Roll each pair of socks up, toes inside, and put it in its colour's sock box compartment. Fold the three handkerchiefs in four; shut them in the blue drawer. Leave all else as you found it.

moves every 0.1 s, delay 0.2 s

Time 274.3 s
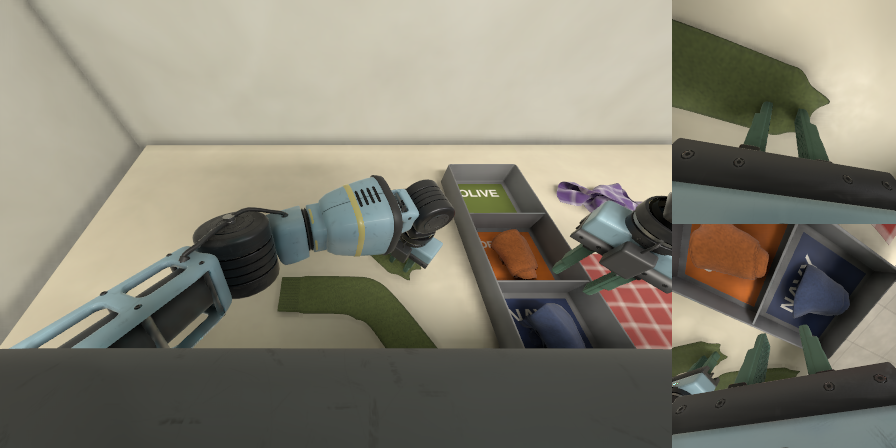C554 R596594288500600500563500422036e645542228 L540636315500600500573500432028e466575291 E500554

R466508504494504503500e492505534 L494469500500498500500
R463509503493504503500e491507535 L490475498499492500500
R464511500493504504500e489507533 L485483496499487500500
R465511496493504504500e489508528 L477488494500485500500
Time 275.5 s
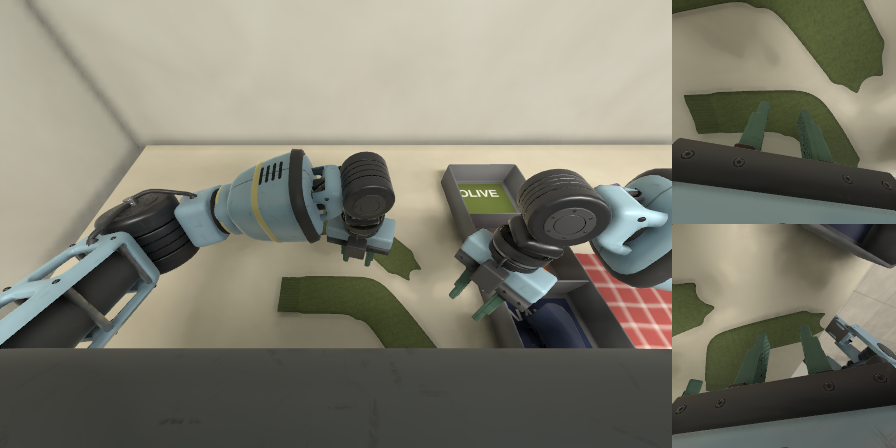C554 R553610280483596478555491417036e633555260 L507616306501600501597499477034e430572298 E500554

R479521480497500504500 L462500487499485500500
R485521481499500504500 L467505489499490501500
R490522481501500504500 L470513489499496501500
R496523479503501504500 L471523489
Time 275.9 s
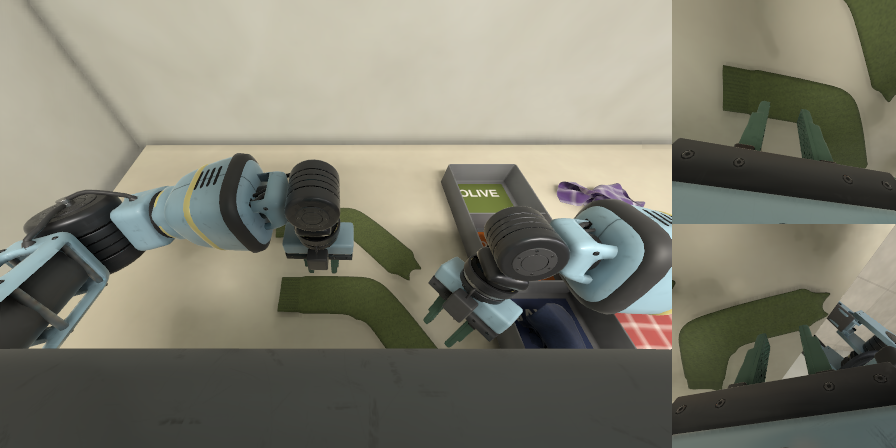C554 R544619272477594475555492417036e630561263 L490615301501600500600499497034e413571295 E500554

R499523476504500504500 L473530490500500500500
R501520479503500503500 L478529491
R502515484503500502500 L484523493
R502508492 L492512497
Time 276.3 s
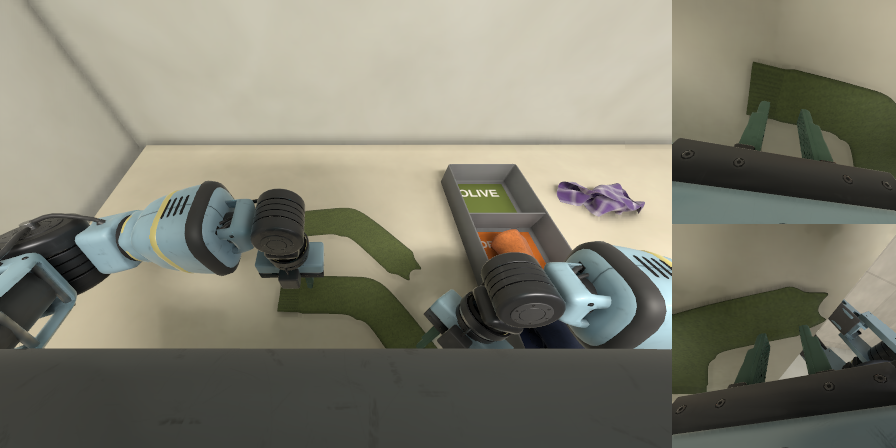C554 R542628263472594479555498416036e632566257 L479626297501600500600499498034e402576289 E500554

hold
hold
R500502499e499498502 L500504501
R500505498 L499508501
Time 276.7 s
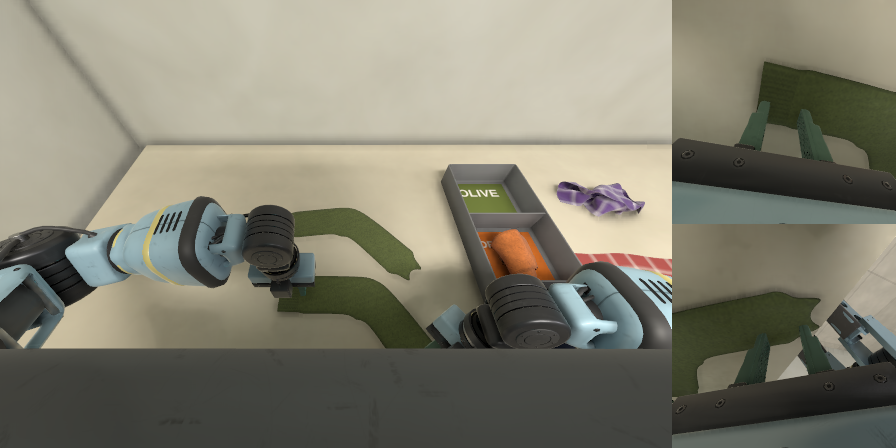C554 R543630261471594481555500416036e633567254 L477629296501600500600499498034e400578287 E500554

R499506498 L499510500
R499506497 L499510500500499501500
R500505498 L499510501
R500505498 L499509501
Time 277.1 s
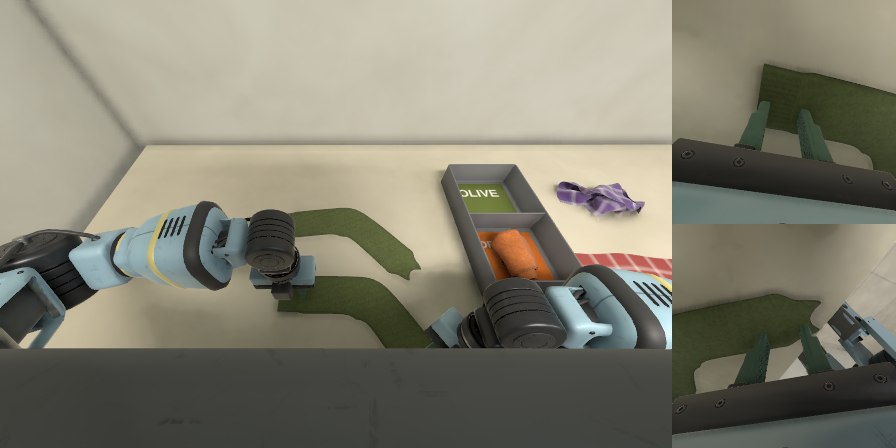C554 R542633260471594481555500417036e633567255 L477633297500600500600500499034e400579286 E500554

L499506500
hold
hold
hold
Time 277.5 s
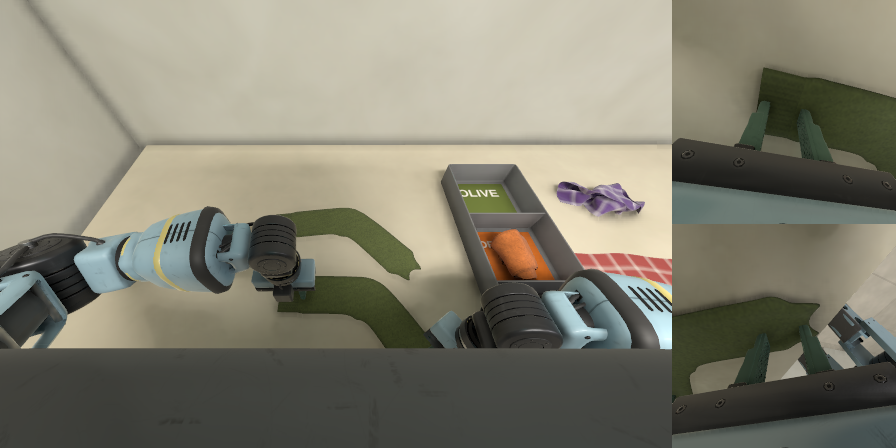C554 R542634259471594481555500417036e632568254 L476636297500600500600500499034e400580285 E500554

R500501500
R500502500 L500502500
R499502500 L500503500
R499502500 L500503500
R499502499 L500504500
R499502499500500500497 L500503500
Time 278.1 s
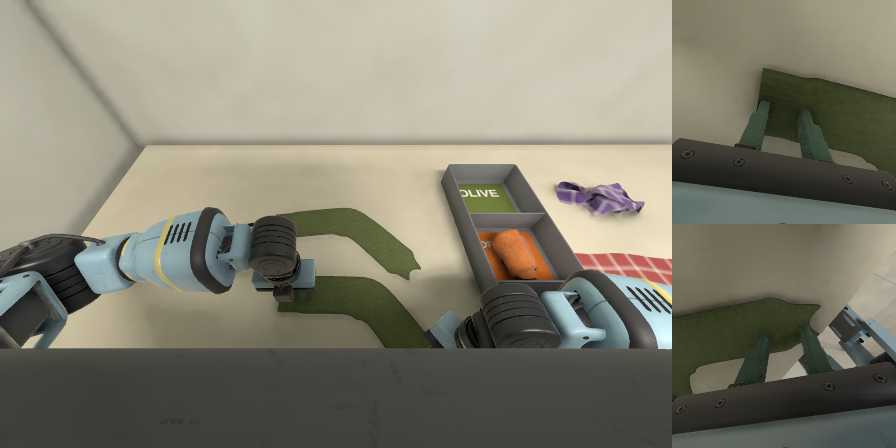C554 R542635259471594481555500416036e632568255 L476636297500600500600500499034e400581285 E500554

R499502500500500500490 L501503500500500500492
R498502502 L502503500
R498502503500500500493 L504503500500500500490
R498502504 L504503500500500500493
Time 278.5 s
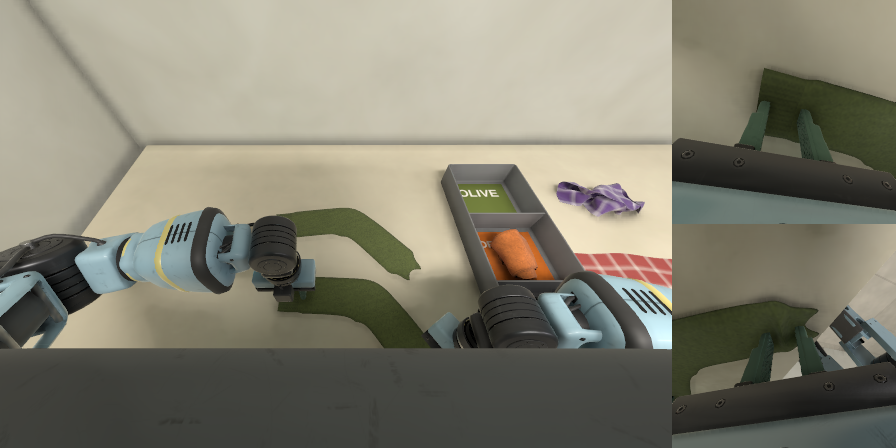C554 R542635259471594481555500416026e632569255 L477636297500600500600500499027e400581286 E500554

R498502505500500499493 L505503500500500500490
R497502505 L505502500
R497502505500500500494 L505502500499500500494
R498502505500500500494 L505503500499500500494
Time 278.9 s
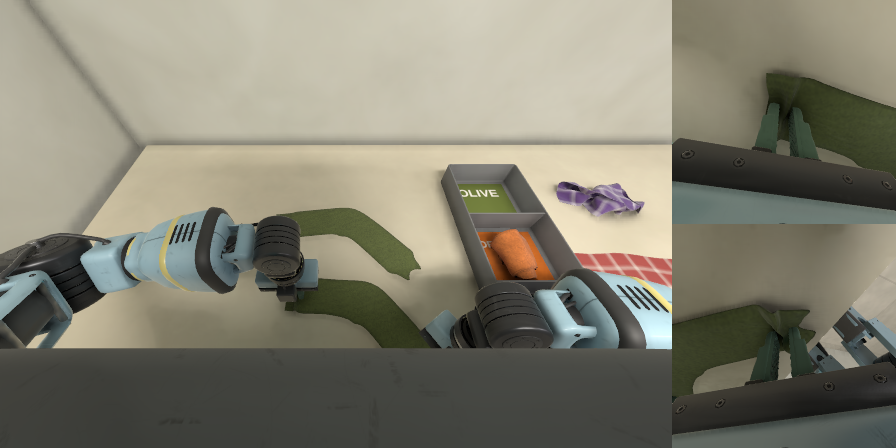C554 R541635260471594481555500417013e631569256 L478636297499600500600501499013e401581286 E500554

R498502504500500500495 L504503500
hold
L502502500
R500503501
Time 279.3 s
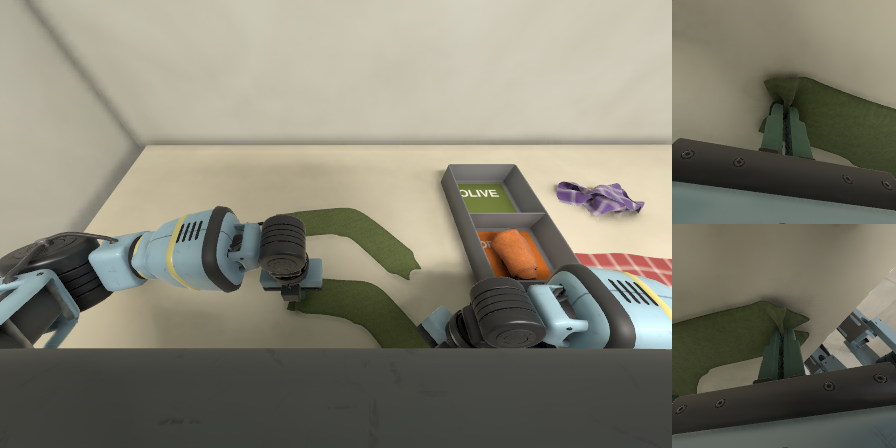C554 R540635262471594481555500417002e630570258 L480636297499600500600501499006e403581287 E500554

L501503500
hold
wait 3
R501497503 L501496501
R502490506 L502489504
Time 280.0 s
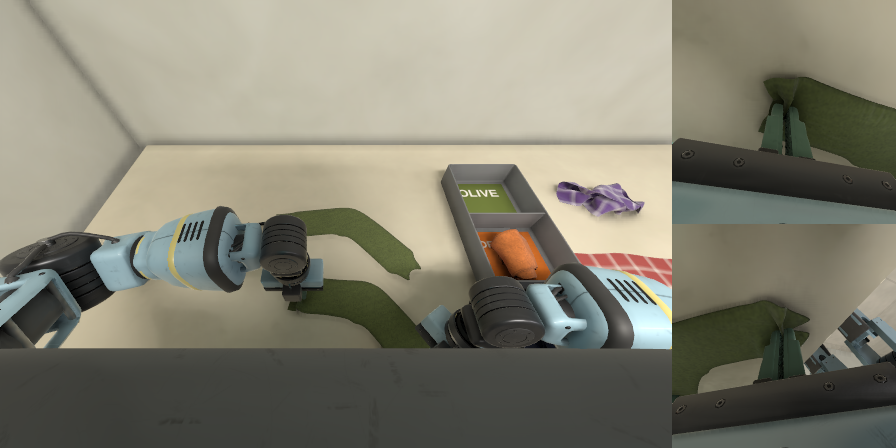C554 R540635262471594481555500417002e630570258 L480636297499600500600501499005e404581287 E500554

R504480509 L505480507501501499500
R505474512 L506474509
R507472513 L506471511500500499500
R507471514 L507471512
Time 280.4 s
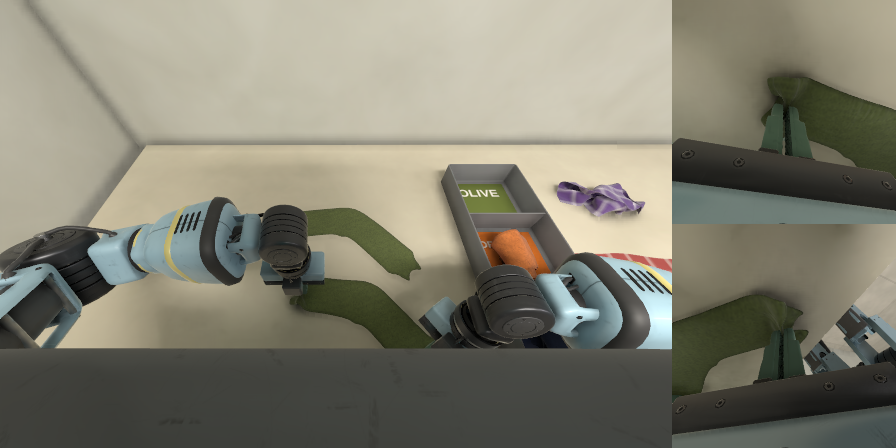C554 R541628266471594481555500416002e631566258 L482629299500600501600500498005e405578289 E500554

R508469515 L510469513
R510469515 L512468514501499500500
R511470515 L512469516e513477514
R510473515500499499500 L510472517e510469514
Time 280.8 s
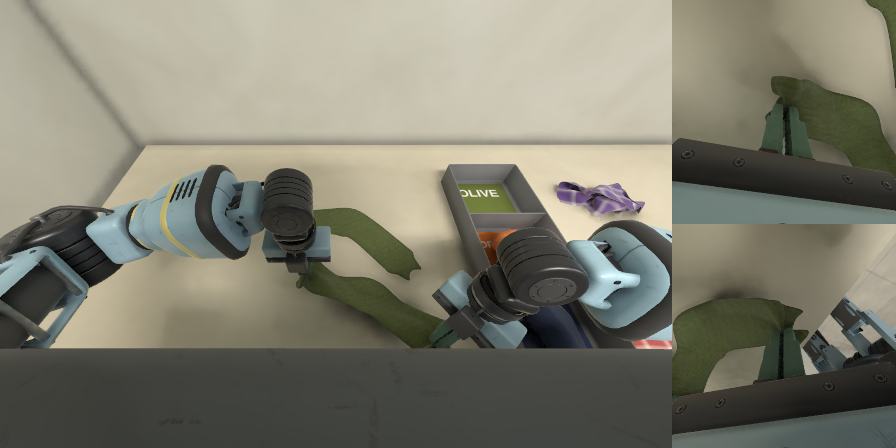C554 R545615272471594481555500417002e634559257 L486615305501600501600499499005e409572294 E500554

R507479516 L506478516501500500500e506474510
R504486518500499500500 L501486516501499500500e503485505
R500492521500498500500 L497492518501498500500
R497494524500498500500 L494494520502498500500
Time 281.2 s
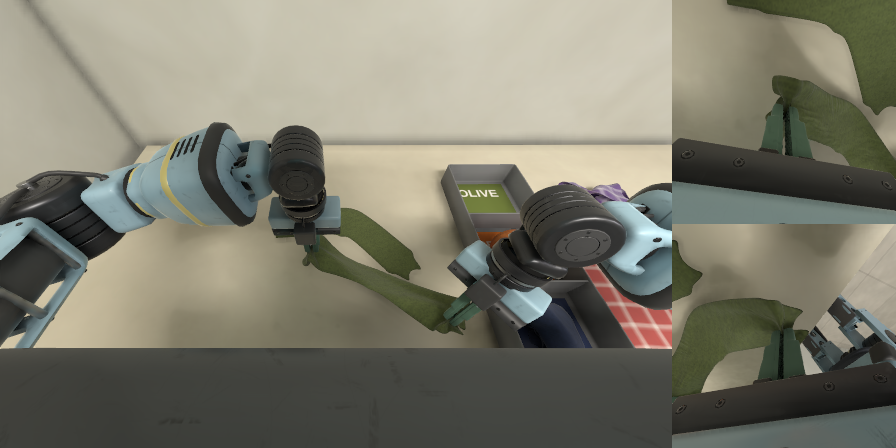C554 R548606278472594481556500417002e634555258 L488607311500600502600500500005e412564298 E500554

R495496527500498500500 L491496523502499500500
R493497530500498500500e487498520 L490497526502499500500
R492498534500498500500 L489498528502498500500
R491498535500498500500 L489498529502498500500
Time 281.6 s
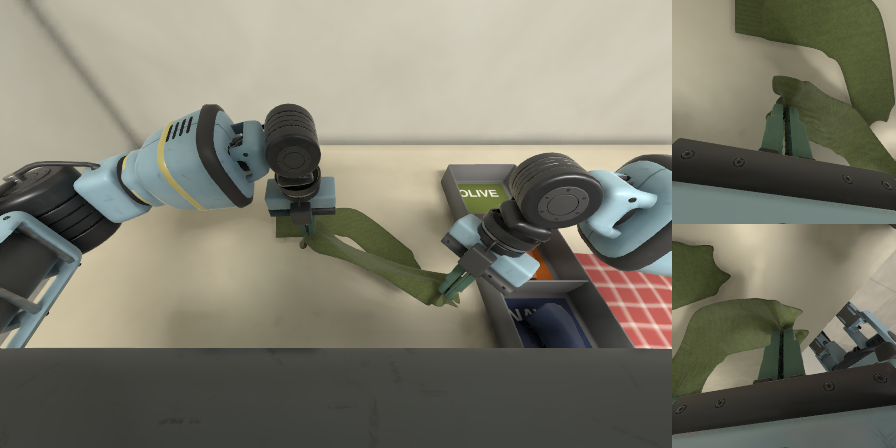C554 R547603290473594480559500419002e630554265 L485604322500600504600500502005e411560298 E500554

R490498537501498500500 L488497531502498500500
R490498537501498500500 L488497531502498500500
R490498536500498500500 L489498530502498500500
R491499535500497500500 L490499529502499500500
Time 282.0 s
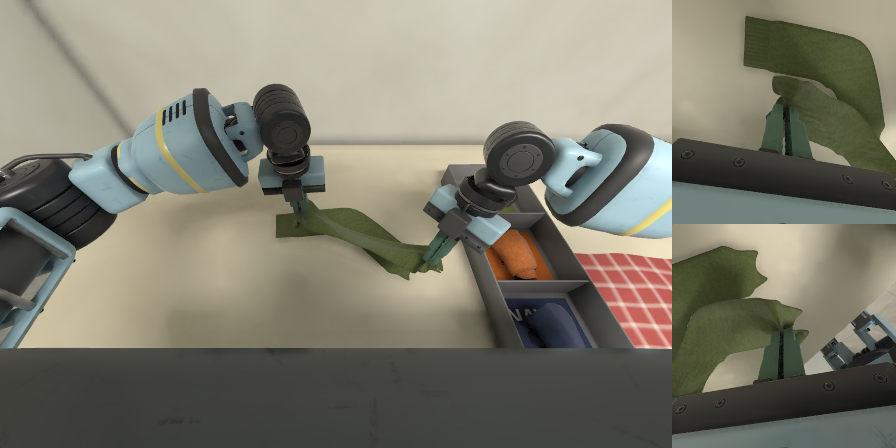C554 R543602306473594479561500421002e622555275 L481603335500600507600500505005e411559299 E500554

R493499533 L490499527502499500500
R494500530501498500500 L490499525502498501500
R496501526501498500500e485496513 L492500522502498501500e504494503
R499503522 L495503520502499500500e505495503
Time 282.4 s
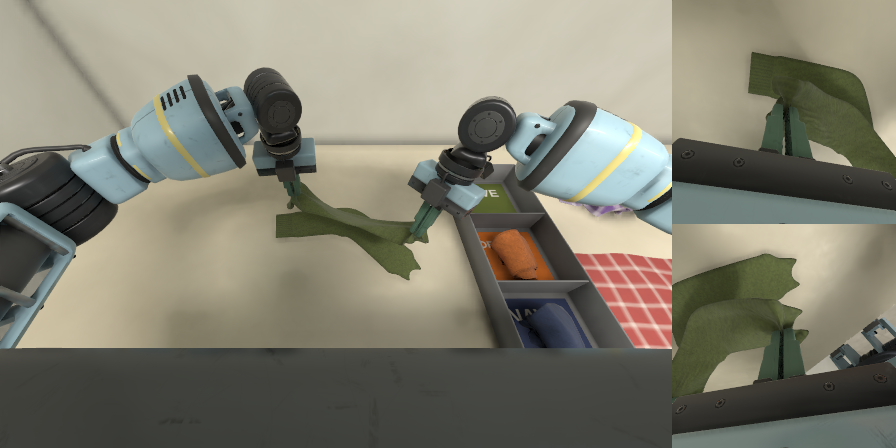C554 R540601319474594478563499423002e615555281 L477603345500600509600499507005e412557299 E500554

R503512520500499500500 L500512518
R505522517 L505521517
R505524513 L506525513
R505518509 L506518510
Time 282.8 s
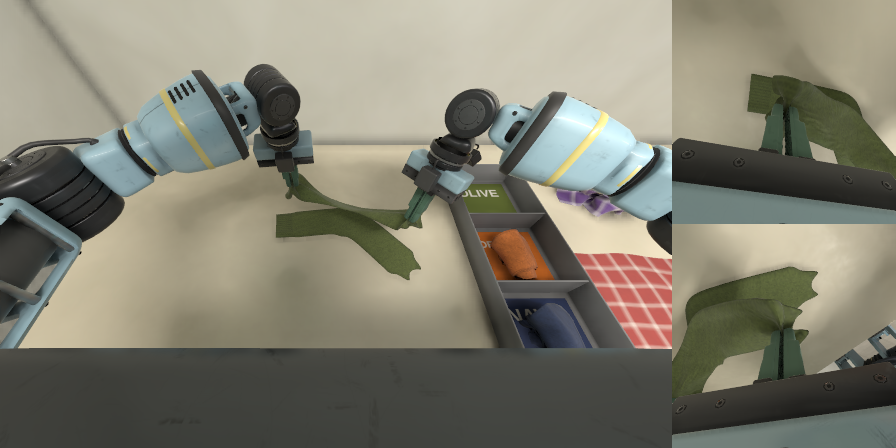C554 R541606329474594477565499424002e609556286 L477607355500599510600500508005e417557300 E500554

R503510504 L503509505
L501503501
R500500500
hold
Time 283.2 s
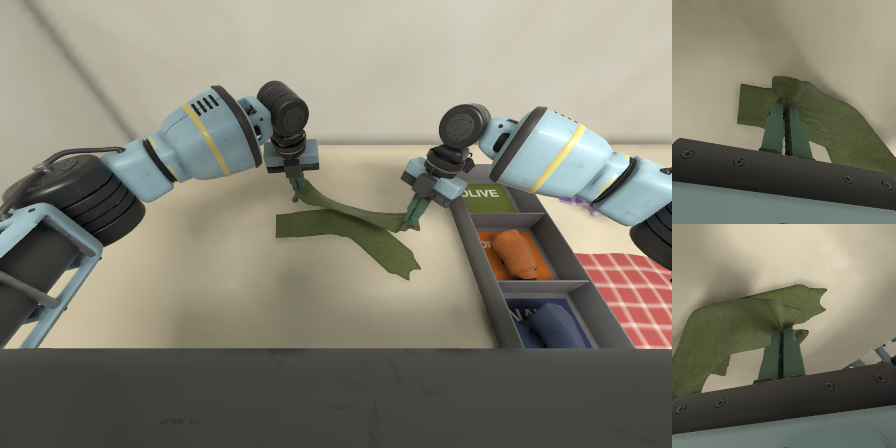C554 R542611331474594478565500424002e608558286 L478612357500599511600500508005e420559301 E500554

hold
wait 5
R499503496 L499503497
R497507492 L497507493
R496512489 L495512489500499500500
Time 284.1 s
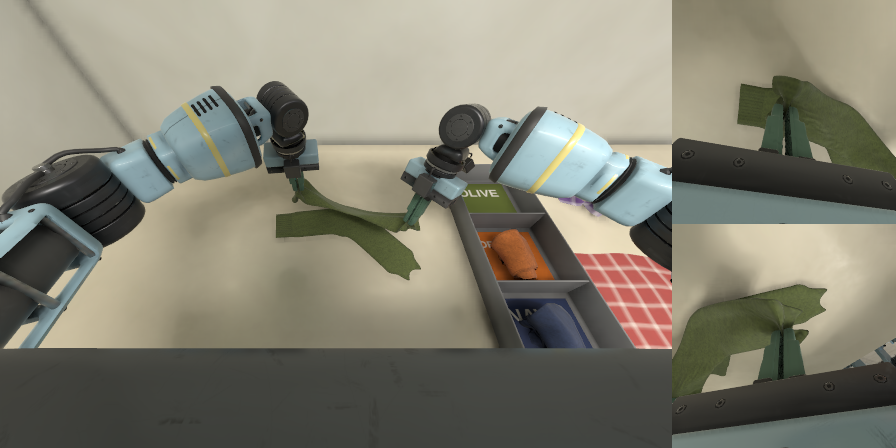C554 R542612331474594478565500424002e608558286 L478613357500599511600499508005e419560300 E500554

R495515487 L494515487
R495517487 L495517487
R495517488 L496518488499500501500
R496518489 L496519489
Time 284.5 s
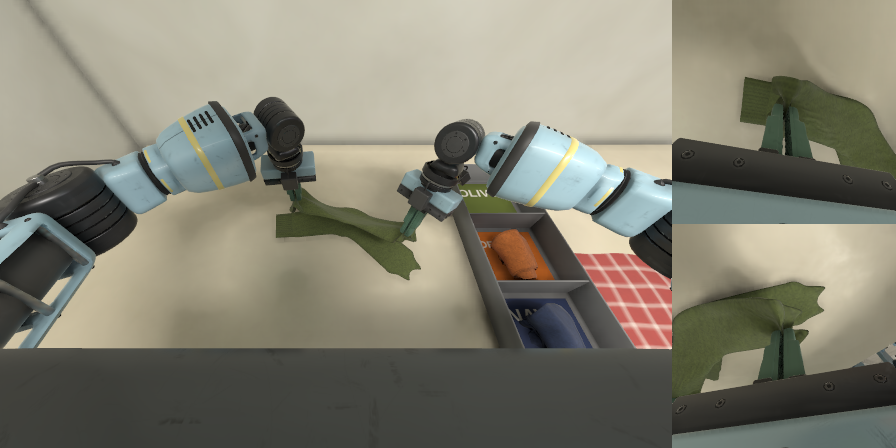C554 R540618326474594478565500424002e609561284 L476619352500599511600499509005e414564298 E500554

R497519491 L496520491
R497521491 L497520492e494507496
R497521493 L497520493
R498517495 L498517495
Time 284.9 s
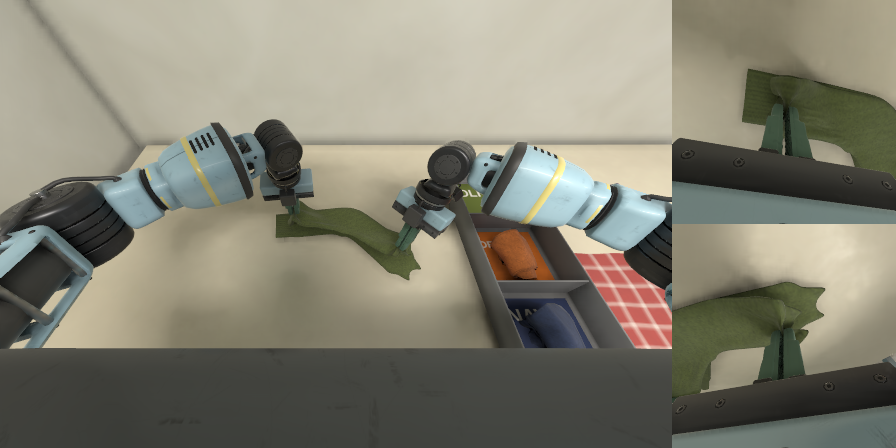C554 R538626322474594478565500424002e610565283 L474627347499599510600500509005e412568296 E500554

R498512497 L499513497
L499507499
R500502499
hold
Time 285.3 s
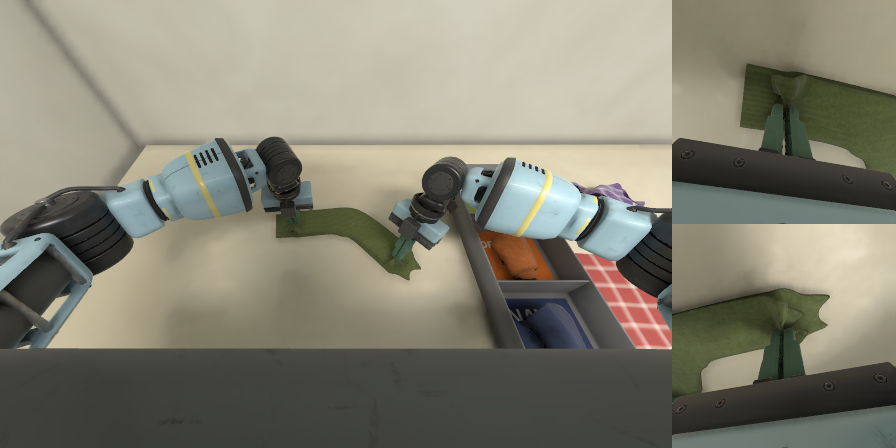C554 R537632320474594478565500424002e609568282 L473633346499599510600500509005e411570295 E500554

hold
R500502500e501497500 L500502499
R500503500500500501500 L500503499
R500504500 L500504499
R500504499 L501505499
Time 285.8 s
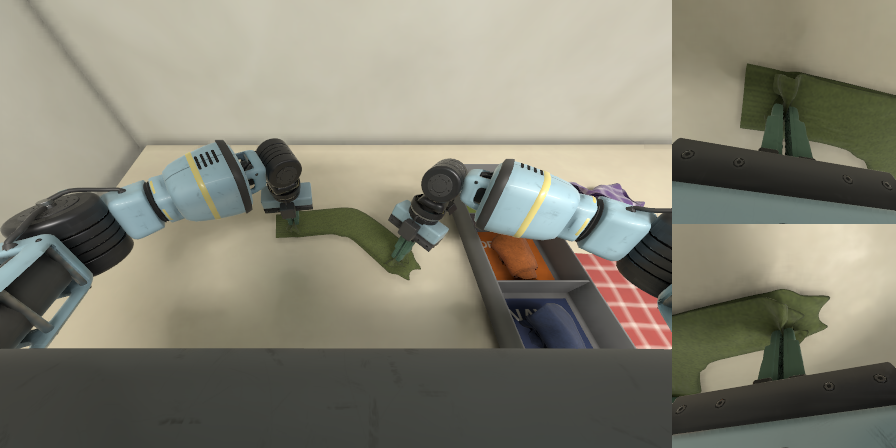C554 R537632320474594478565500424002e609568282 L473633346499599510600500509005e411570295 E500554

R500504499 L501505499
R500504499 L500504499501500499500
hold
L500501500500500500500
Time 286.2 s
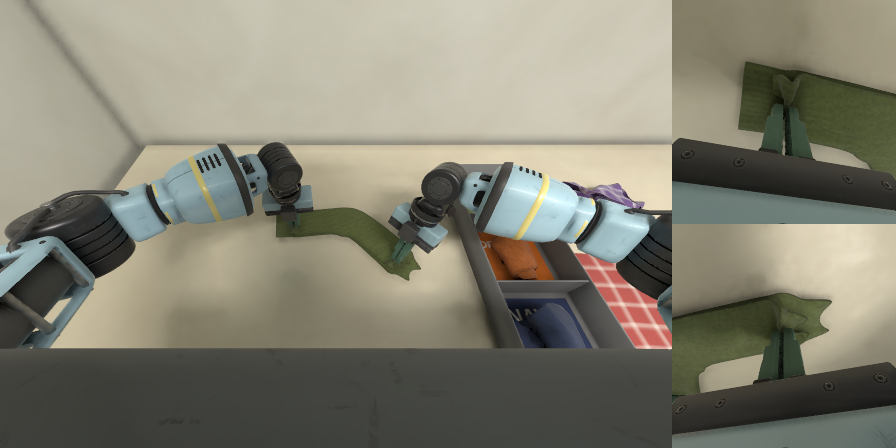C554 R537634320474594478565500424002e609569282 L473635345499599510600500509005e411571295 E500554

hold
hold
hold
hold
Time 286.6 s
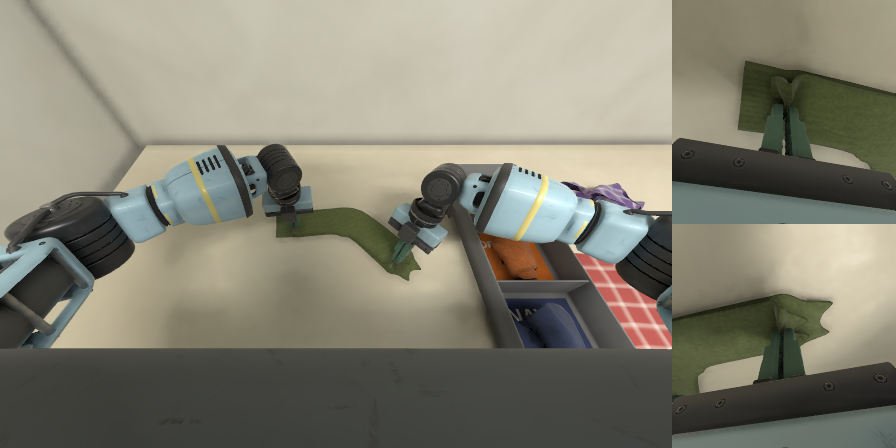C554 R537634320474594478565500424002e609569282 L473635345499599510600500509005e411571295 E500554

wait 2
R501501499500500500510 L498500500500500500503
R502501497500500500516 L497500499500500500513
R503500496 L495501499
R503500495500499500512 L495501500500500500512
R504501495 L494500500
R504501495500500500506 L494500500500500500506
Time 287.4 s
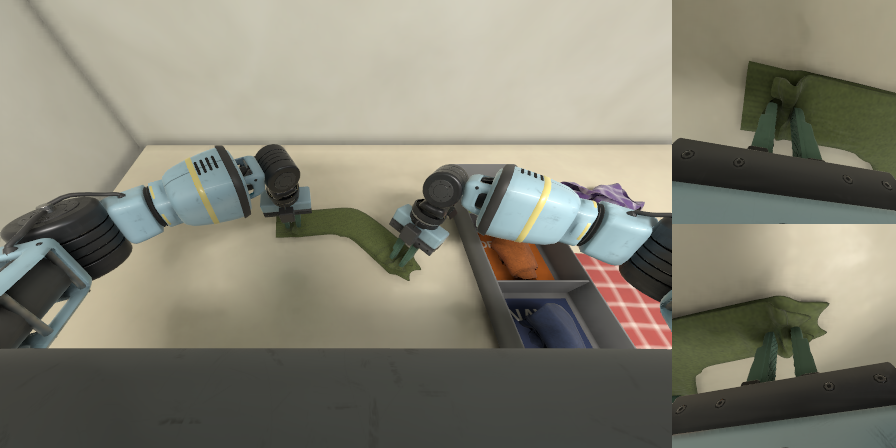C554 R538634318474594478565500424025e611569281 L472636345499599510600500509025e410572294 E500554

R504500496 L494500500
R502500497 L496500500
hold
hold
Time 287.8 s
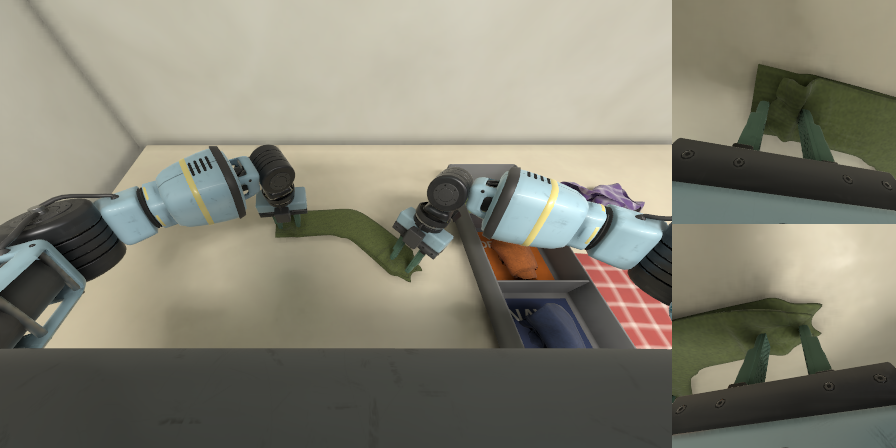C554 R540634316474594478565501424036e612568280 L469635345499599510600500509036e408571294 E500554

hold
hold
R500499500501500499500 L500491500
R500497500503500498503 L499481500
R500494500505500497500 L497470500
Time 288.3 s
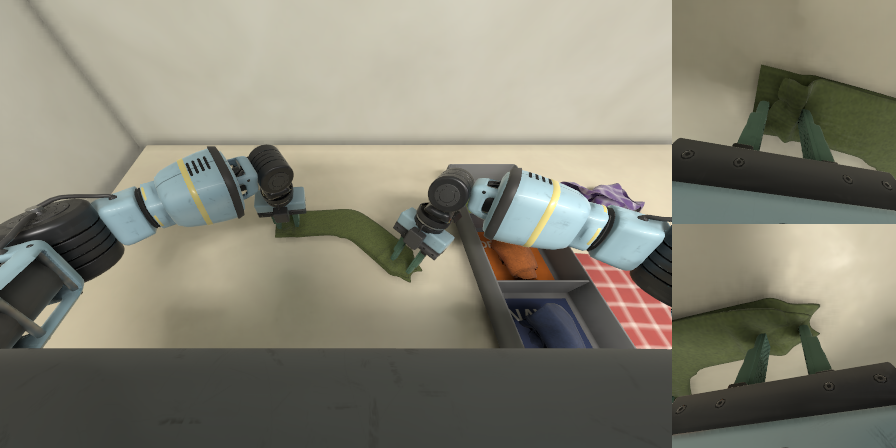C554 R540634316474594478565500424036e612568279 L469635345499599510600500509036e408571294 E500554

R500492500505500496500 L494466498499501501500
R501491500506500496500 L489464497498503500500e489480502
R501493500506500496500 L483467495496504500500
R501493500506501496500 L475469492495504500500
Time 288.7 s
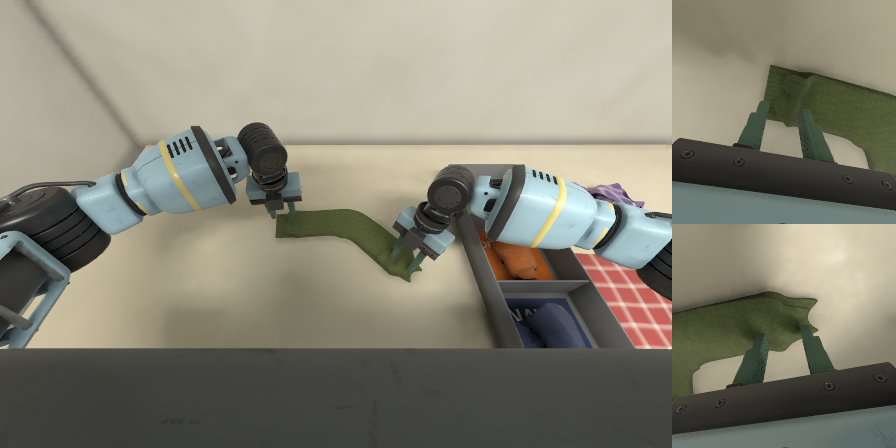C554 R540631316479597486566503425039e613566280 L467620345499600509600500507036e404565294 E500554

R501493500506501497500 L470472490495504500500
R502493500506500497503 L467474490495504500500
R503494499506500497500 L466475491495504500500
R503494499506501496500 L466477493497503500500
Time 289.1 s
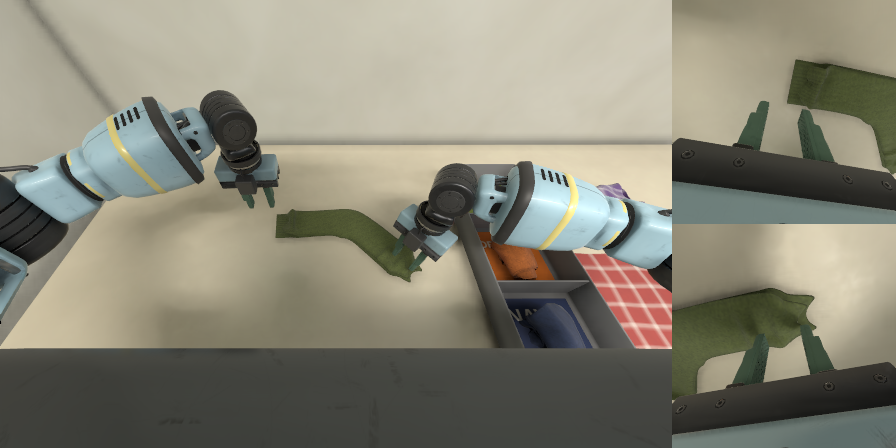C554 R540628316484599495565506424042e615564279 L454608341499600503600501501036e394558291 E500554

R503495499506501496500 L466479496
R503495499506500497500 L465481498e478487486
R504495499506500497500 L464483500
R504496499505500497500e502494499 L469487501
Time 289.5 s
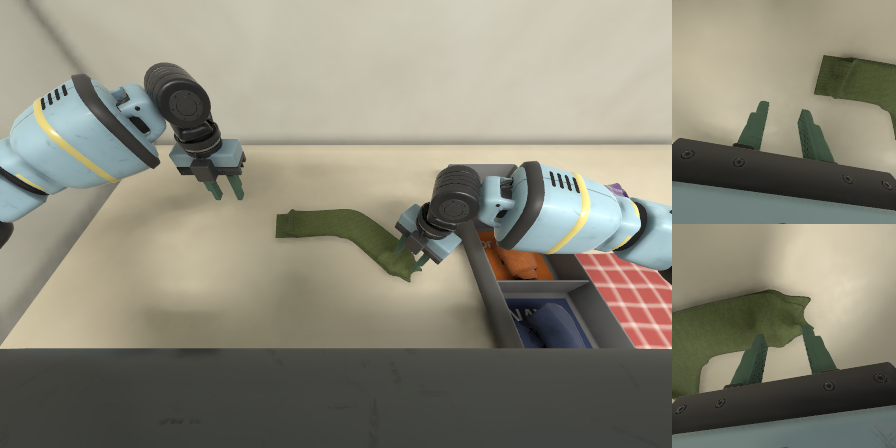C554 R542626316489599503565509425042e616563279 L442599339500600500600500498036e387555287 E500554

R503497500503501498500e501494500 L477491502
R502499500 L488496501
hold
hold
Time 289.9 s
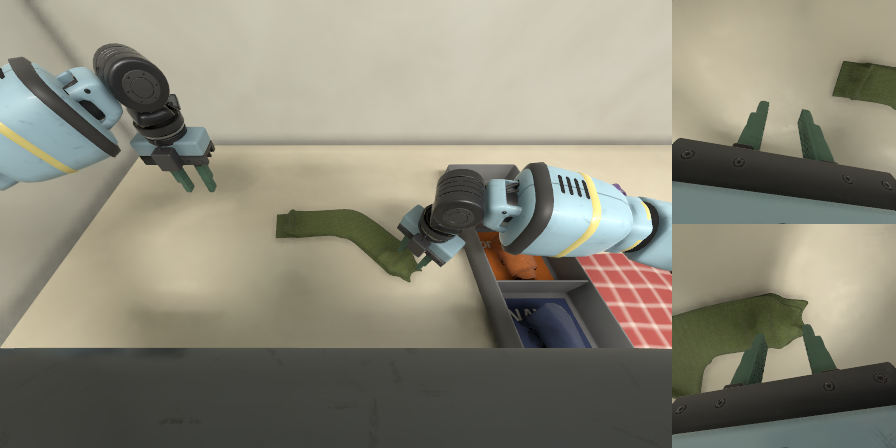C554 R543625316492599509565512425042e617561279 L430595340499600500600501499036e380551282 E500554

hold
hold
R502500500 B500501500
R504500500 B500504500
R506500499 B501507500
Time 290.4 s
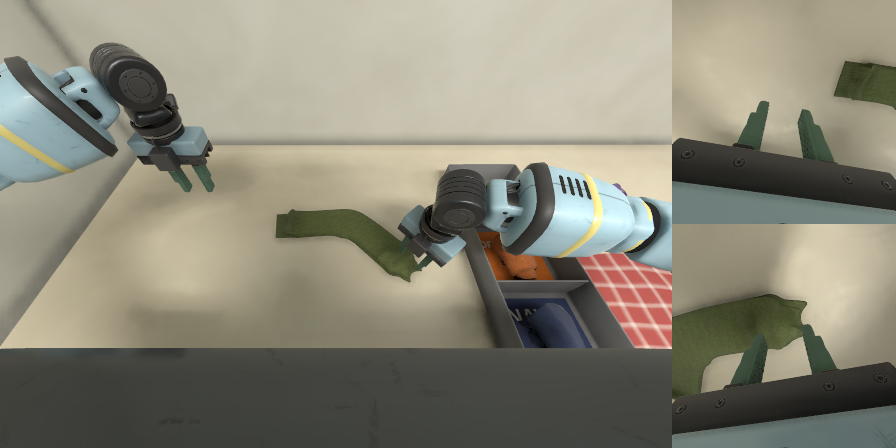C554 R543624315492599509565512425042e617561278 L429595340499600500600501499036e380551282 E500554

R508500499 L499500500 B501509500
R510500499 B502511500
R513500498 B502513500
R514500498 B502514500
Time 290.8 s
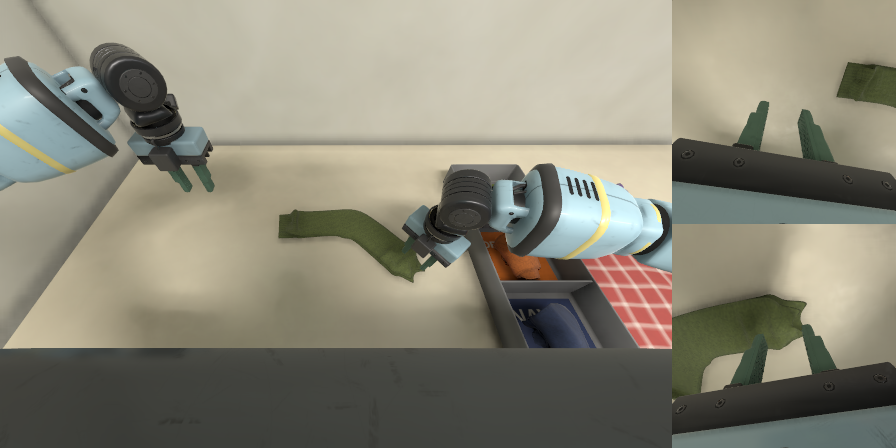C554 R546625315492599509565512425042e619560276 L430595340499600500600501499036e379551282 E500554

R514500498 B501514500
R514500498 B501515500
R515500498 B502515500
R514500498 B502514500
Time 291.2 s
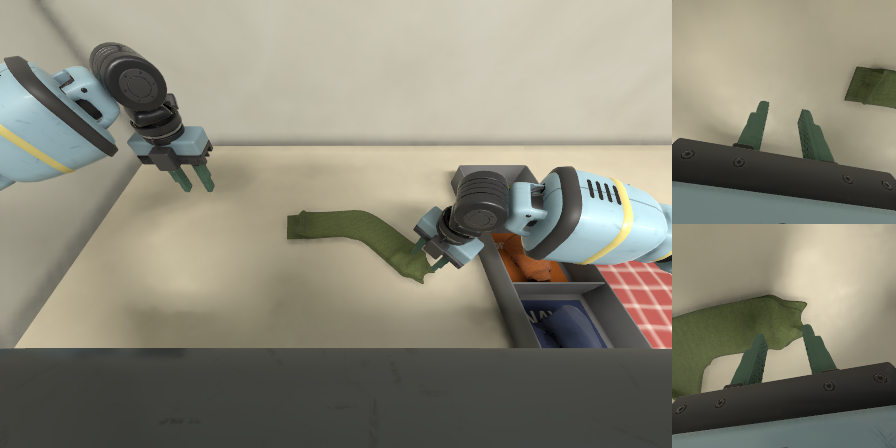C554 R552624314492599509565512425042e623560272 L430595340499600500600501499036e380551282 E500554

R513501499 B502513500
R512501499 B501512500
R510500499 B501509500
R507499499501500499500 B501507500
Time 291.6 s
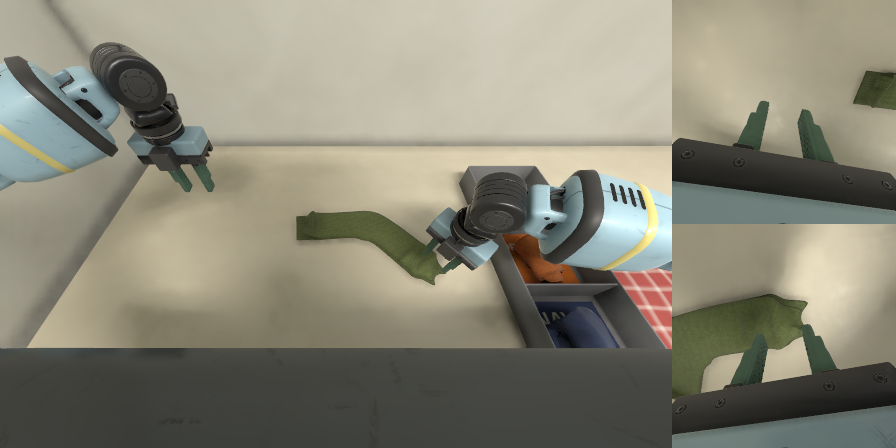C554 R558625313492599509565512425042e627559267 L430595340499600500600501499036e379551282 E500554

R505500499 B501505500
R503501500500500500500
hold
hold
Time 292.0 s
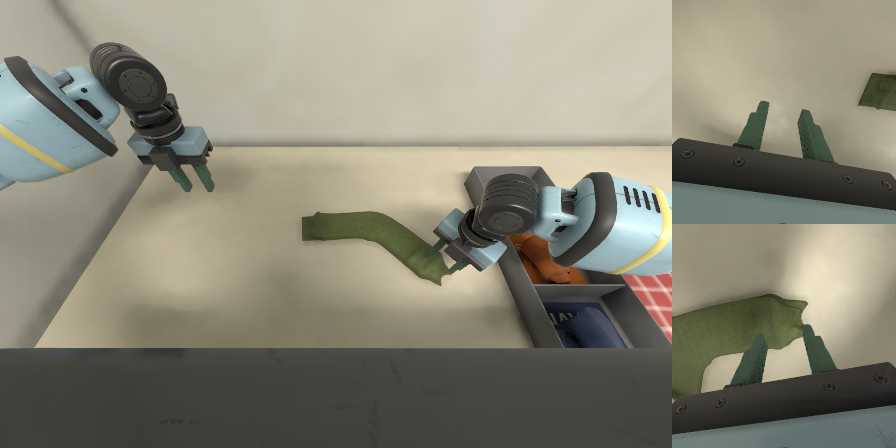C554 R561624313493599509565512425042e629558266 L430595340499600500600501499036e380551282 E500554

hold
hold
hold
R500503499
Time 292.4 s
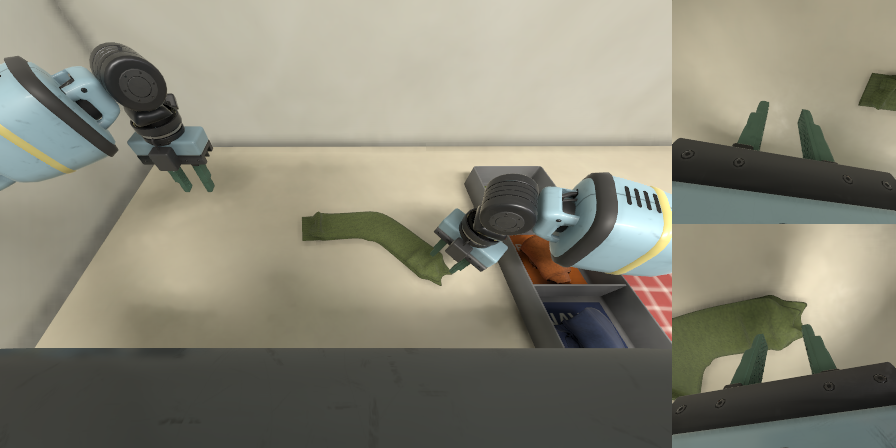C554 R561625313493599509565512425042e629558266 L429594340499600500600501499036e380551282 E500554

R500507499
R499511498
R498514498
R498516497
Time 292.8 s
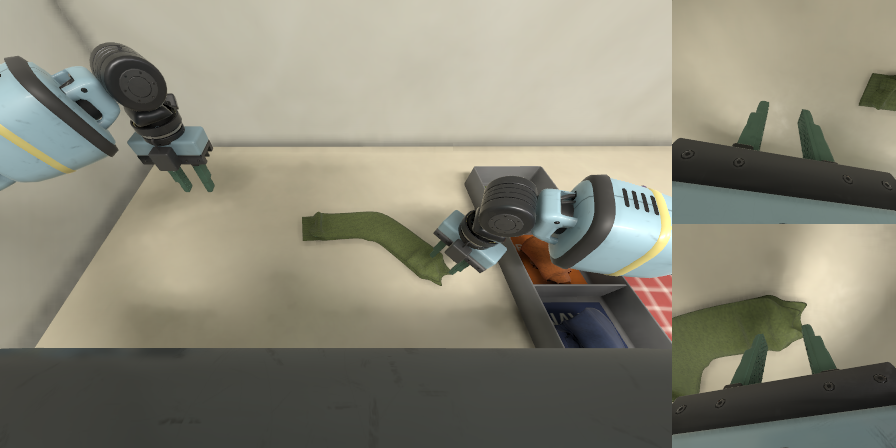C554 R561627313493599509565512425042e628559266 L430595340499600500600501499036e380551282 E500554

R499515497500500501500
R499512498
R500509498
hold
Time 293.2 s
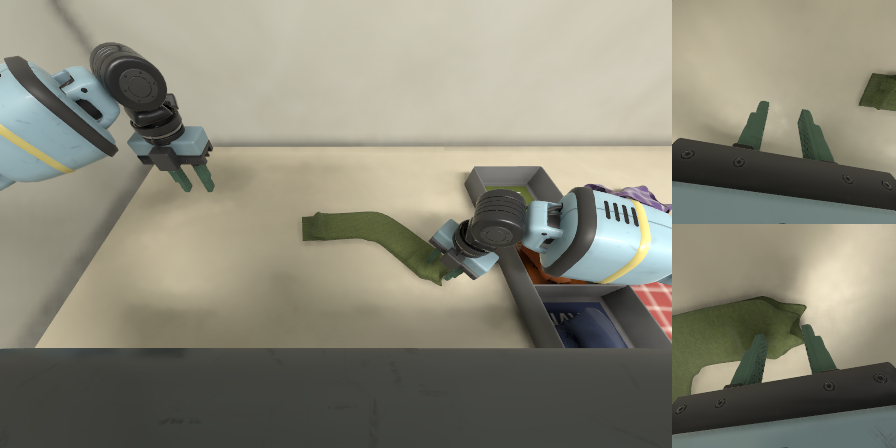C554 R560633311492599509565512425042e628562265 L430595340499600500600501499036e380551282 E500554

hold
R500500500
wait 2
R500501500
R500503500
R500503500
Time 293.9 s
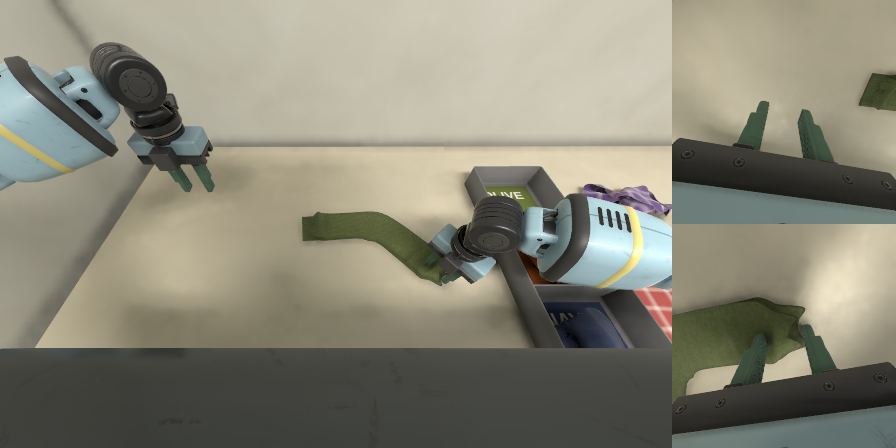C554 R560635311492599509565512425042e628563265 L430595340499600500600501499036e380551282 E500554

R500503500
R500503500
R500503500500500500493
R499502501
R498502502500500500486
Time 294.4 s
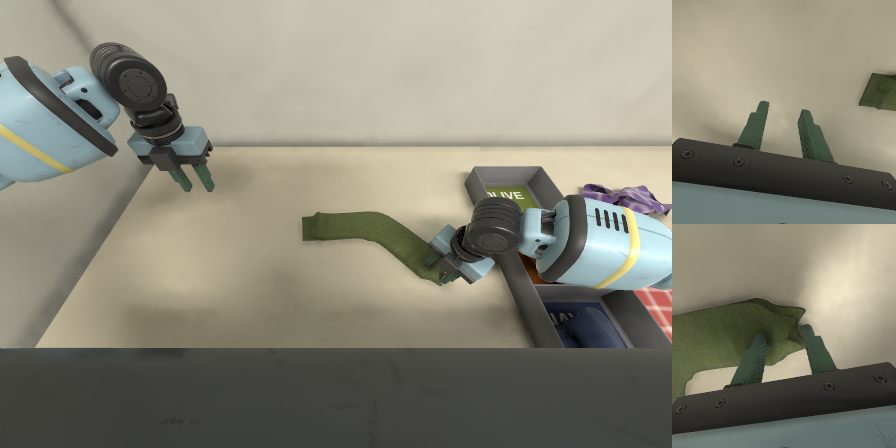C554 R560635311492599509565512425042e628563265 L430595340499600500600501499036e380551282 E500554

R497502503
R498502502500500500490
R498502502500500500490
R498502502500500500494
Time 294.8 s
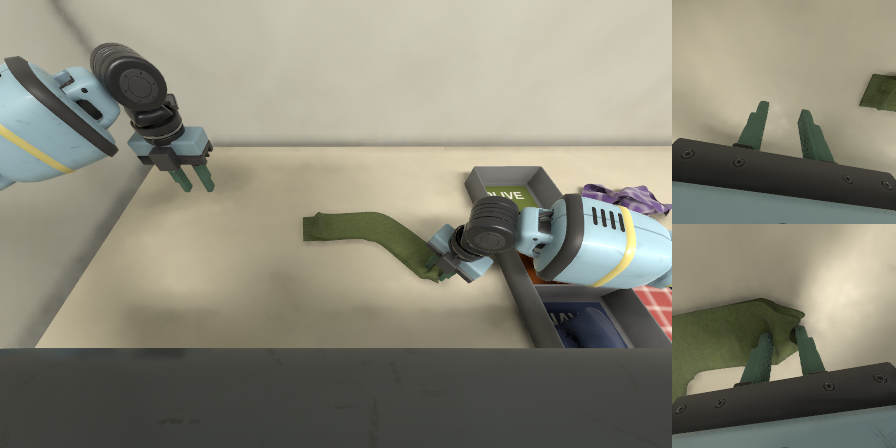C554 R560636312492599509565512425022e627564266 L430595340499600500600501499036e380551282 E500554

R498502503
R498502502500500500494
R498502503500500500494
R498503502
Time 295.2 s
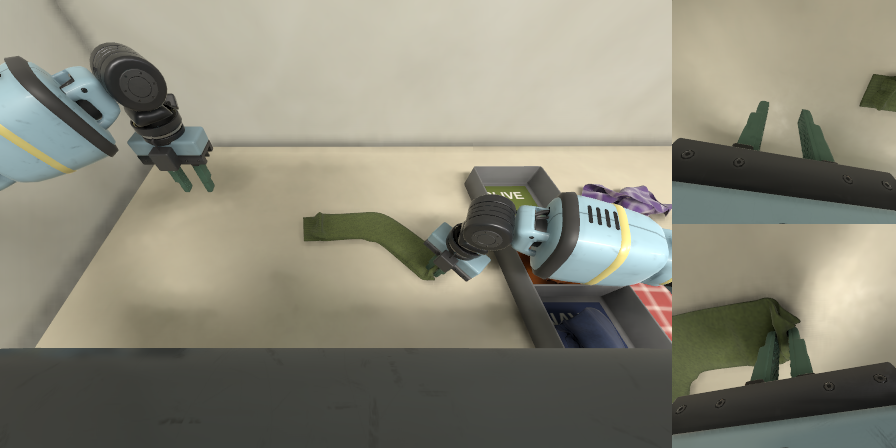C554 R559636313492599509565512425013e626564267 L430595340499600500600501499036e380551282 E500554

hold
R499502501
hold
hold
